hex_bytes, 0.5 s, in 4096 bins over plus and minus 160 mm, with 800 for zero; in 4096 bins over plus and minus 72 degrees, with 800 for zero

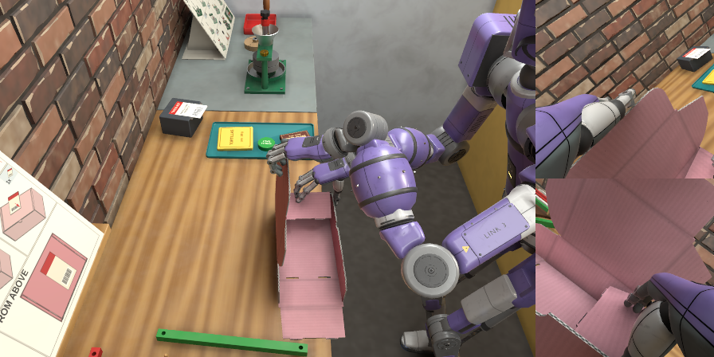R 127 898 867, -27 96 -3, -96 -27 -10, 93, tips 15 -7 124, 21 101 125, 3 101 125, -12 102 122. L 55 712 771, -20 98 6, 94 21 -28, 0, tips 64 -95 80, 23 -81 105, 4 -84 111, -14 -78 106. Base. Camera 1752, -1 69 73, 100 1 0

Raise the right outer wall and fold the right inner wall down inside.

80485671EA2B8256AB09F7FF7ED7FE8008008008008008008008008007EA79D7EB800800800FFF800800800800800800800800800800800800800800800
